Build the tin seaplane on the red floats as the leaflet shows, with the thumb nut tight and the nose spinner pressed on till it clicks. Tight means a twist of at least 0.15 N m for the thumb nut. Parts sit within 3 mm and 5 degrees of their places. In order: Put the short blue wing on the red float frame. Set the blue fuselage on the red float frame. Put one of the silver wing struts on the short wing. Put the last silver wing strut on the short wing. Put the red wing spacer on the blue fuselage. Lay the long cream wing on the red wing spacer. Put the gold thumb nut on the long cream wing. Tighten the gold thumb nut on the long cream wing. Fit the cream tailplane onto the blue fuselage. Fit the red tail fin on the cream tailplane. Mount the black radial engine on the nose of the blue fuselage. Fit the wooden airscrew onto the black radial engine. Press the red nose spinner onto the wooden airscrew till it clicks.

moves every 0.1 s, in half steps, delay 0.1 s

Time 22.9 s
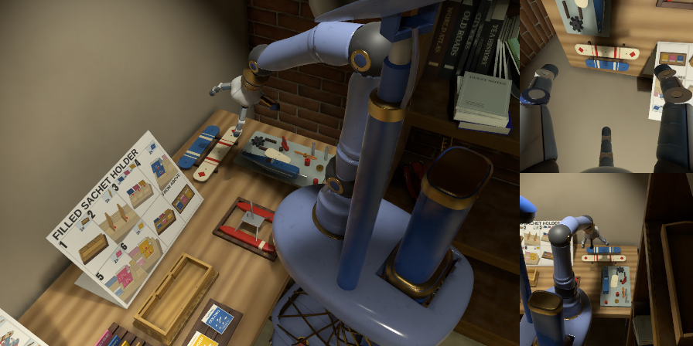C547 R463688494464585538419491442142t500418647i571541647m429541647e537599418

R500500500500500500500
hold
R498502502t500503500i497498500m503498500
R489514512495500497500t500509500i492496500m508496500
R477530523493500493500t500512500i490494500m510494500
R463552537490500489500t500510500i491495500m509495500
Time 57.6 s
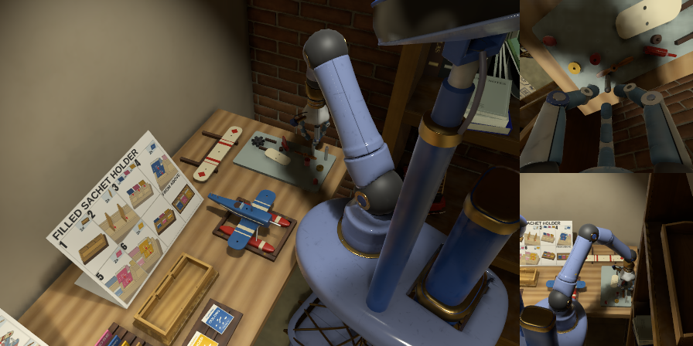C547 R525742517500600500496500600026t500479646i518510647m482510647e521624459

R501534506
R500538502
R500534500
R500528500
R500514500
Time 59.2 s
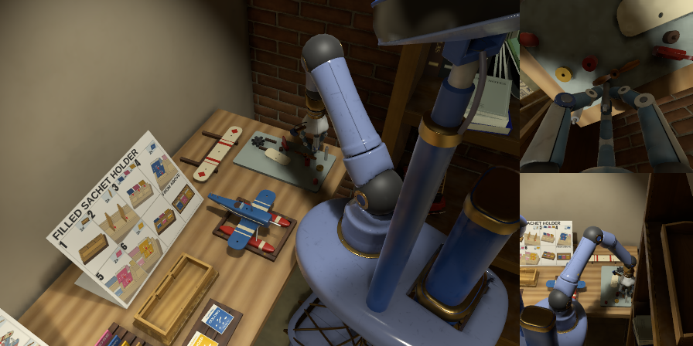C547 R526753518500600500496500600010t500486647i511506647m490506647e520629464

Rt500505497i494496496m506497496
Rt500508495i490494493m510494493
Rt500510495i488493492m512493492
Ri488493493m511494493
Rt500509496
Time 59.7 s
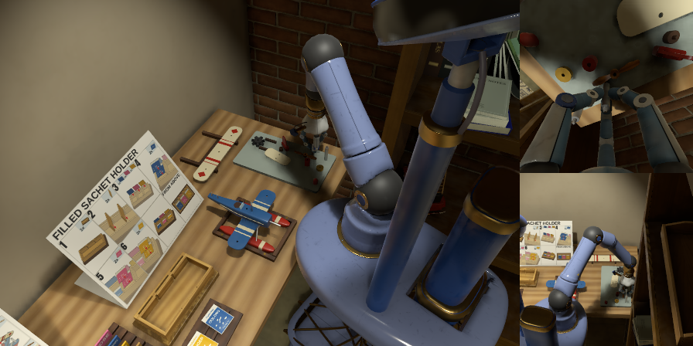C547 R526753518500600500496500600007t500487647i510506646m491505646e520629464

hold
hold
R500480500
R500456500
R500430500
R498408498
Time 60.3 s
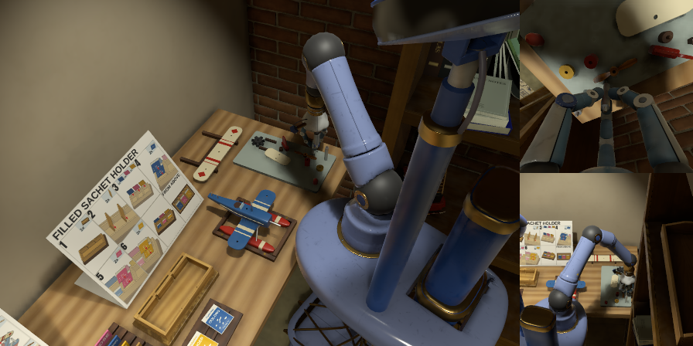C547 R526748518500600500496500600007t500487647i510506646m491505646e521626462

R495398495500498500500
R490400487500494500500
R482414472498490500500
R474430457498484500500
R462448443500478498500
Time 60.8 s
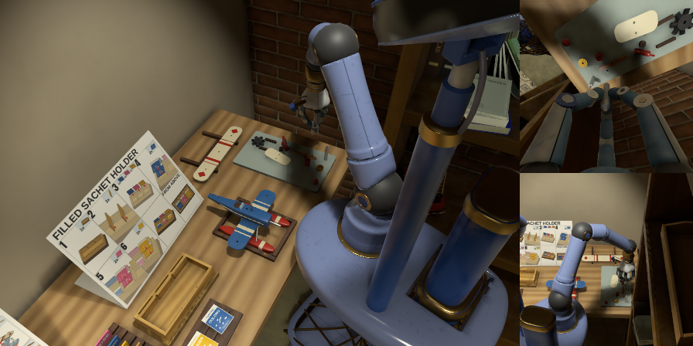C547 R523722514499600500491500600007t500487647i510506646m491505646e525613447

R452464430500474498500
R442482415498468500500
R436494406498464500500
R436498402500462498500m510493494
R434498400500462500500
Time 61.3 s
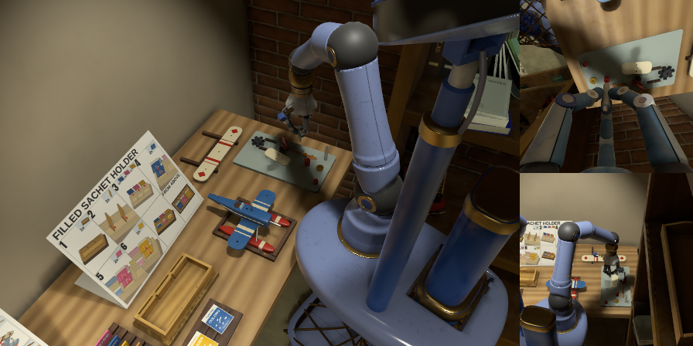C547 R509714493499600501465499594007t500487647i510506646m491505646e530604429

R434500400498462500500
R434500400498462500500
R432500402500462500500
R434500400500462500500
R434500400498462500500
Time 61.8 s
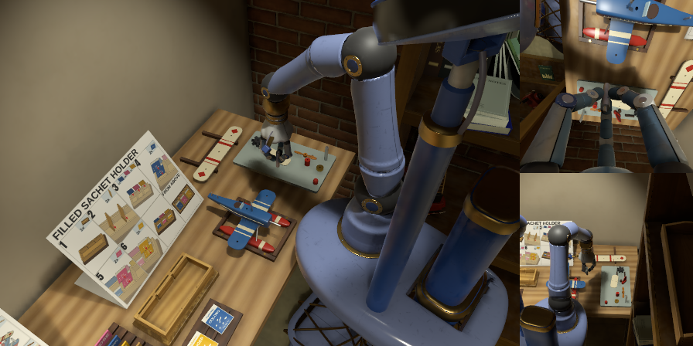C547 R491714465500600502433498575007t500487647i510506646m491505646e535601418

R432498402498462500500
R432500400498462498500
R434502400498462498500
R434504404498464500500
R437510410498466502500
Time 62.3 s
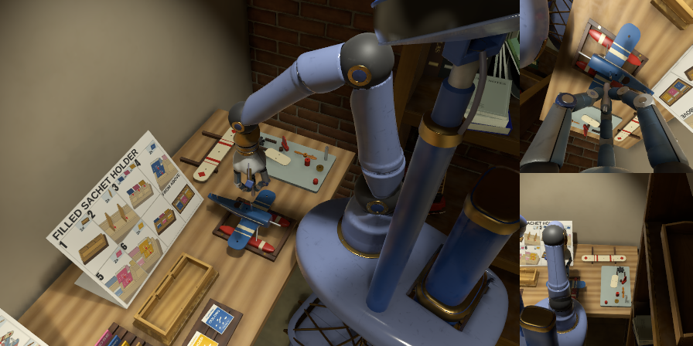C547 R472714437501600502411500545007t500487647i510506646m491505646e531601412

R452532428498472500500
R465558448498480500500
R480580472498490502500e435524495
R493588491498496502500e435528497
R500572498
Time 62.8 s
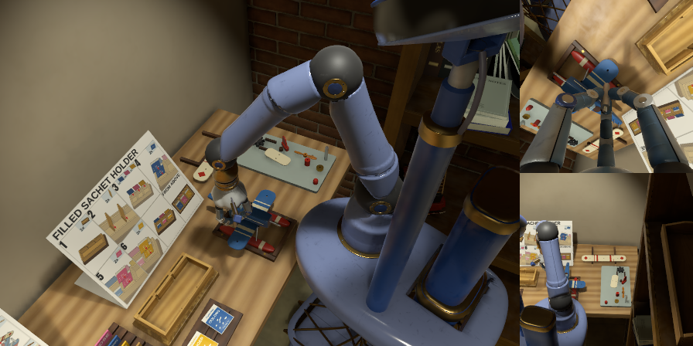C547 R461726420501600502403500524007t500487647i510506646m491505646e517605410

R500548502
R500522502
hold
hold
hold
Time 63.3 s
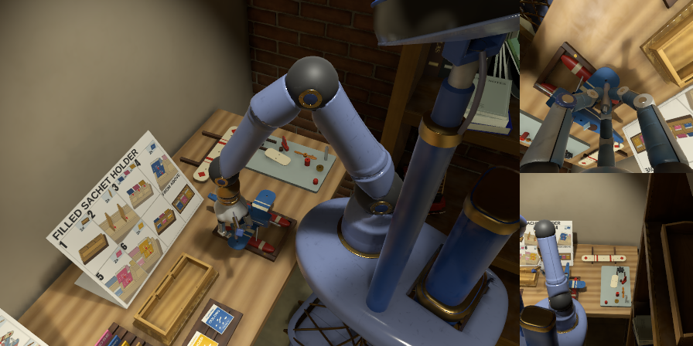C547 R461737420500600502403500524007t500487647i510506646m491505646e509610410

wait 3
R500506502498500498500t500509495i489492493m510494494
R500510502495500497500
R500510502495500497500
R500508502497500496500
R500506500
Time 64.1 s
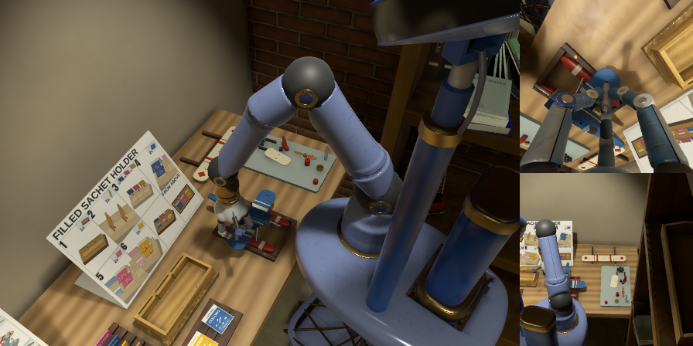C547 R461739420502600499403503524007t500487646i510505646m491505646e506611412

R500504500
R500506500
R500506500
R500506500
R500504500
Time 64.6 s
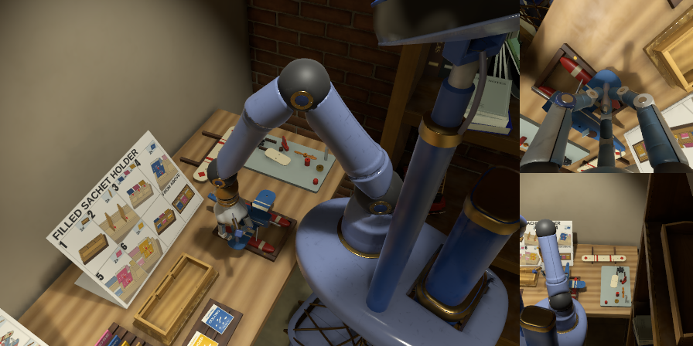C547 R461741420503600499403503524007t500487646i510505646m491505646e505612412

R500502500
hold
hold
hold
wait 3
R502504500502500502500
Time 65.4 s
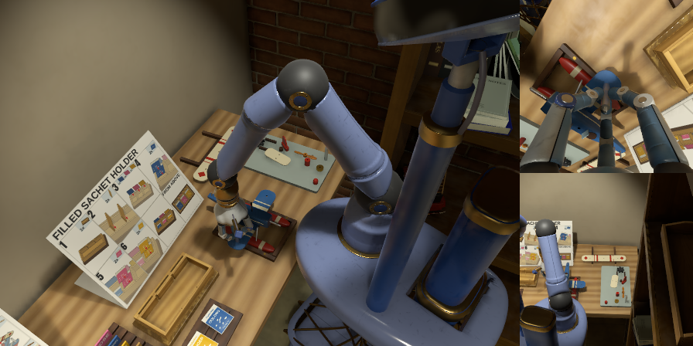C547 R461742420503600499403503524007t500487646i510505646m491505646e505612413

R502508500
R500506498
R500502500t500507497i492495495m507495496
Rt500502499i497498499m502498499
Rt500499500i501500500m499500500
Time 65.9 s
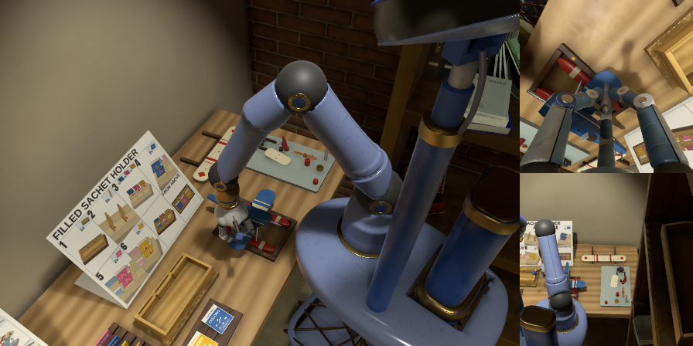C547 R461743420502600500403502524007t500487646i510506646m491505646e504613412

Rt500499500i501501500m499501500
Rt500499500i502501500m499501500
Rt500498500m498501500
Rt500496500i503502500m497502500
Rt500497500m496502500
Rt500499500
